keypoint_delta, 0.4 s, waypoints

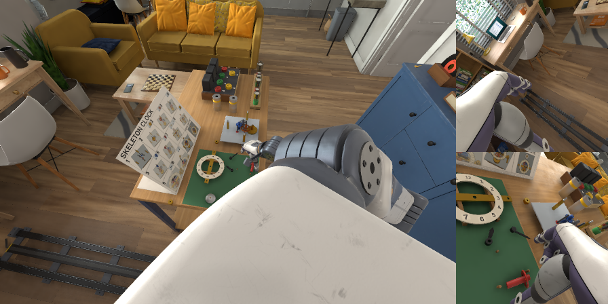R 97 684 437, 1 100 0, -52 0 86, 70, tips 15 -12 123, 15 103 125, 6 43 74, -10 40 66, -22 39 59. L -477 244 113, 0 100 0, 78 0 -62, 96, tips 15 12 123, 21 -106 124, 4 -106 125, -13 -107 122, -28 -104 102. Base. Head -52 55. Camera 766, 0 82 57, 100 0 0

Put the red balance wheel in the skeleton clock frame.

R508495512489496510502501453t500520501i500482501m500500500r500500500l500500500 B500500500
